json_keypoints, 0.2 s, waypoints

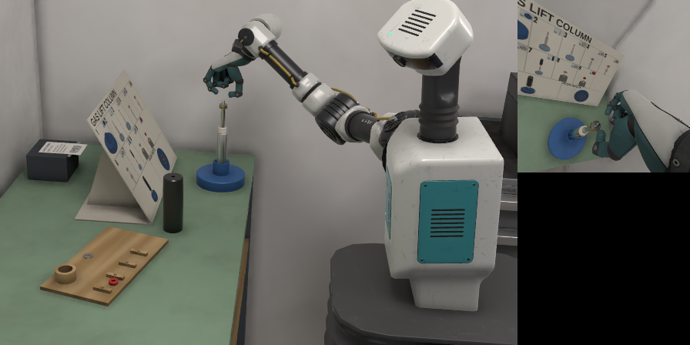R 454 -708 1048, 0 1 -100, 90 -44 0, 19, tips 17 23 106, 17 71 108, 6 44 74, -10 41 63, -22 39 58. Base. Camera 282 1217 1692, 3 -91 -41, -100 -6 5
{"arm": {"points": [454.1, -708.9, 1168.1, 436.9, -699.4, 1048.1, 471.9, -716.6, 1048.1], "thumb": [16.8, 23.2, 106.3], "index": [17.0, 70.7, 107.7], "middle": [6.5, 43.7, 73.5], "ring": [-9.8, 41.0, 63.2], "little": [-21.6, 39.4, 58.4]}, "base": [0.0, 0.0, 0.000]}

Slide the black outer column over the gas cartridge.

{"arm": {"points": [454.4, -708.0, 1189.0, 437.1, -699.3, 1069.0, 472.3, -716.6, 1069.1], "thumb": [16.5, 22.9, 106.0], "index": [17.1, 70.8, 107.8], "middle": [6.5, 43.7, 73.7], "ring": [-9.8, 41.0, 64.4], "little": [-21.3, 39.4, 58.5]}}
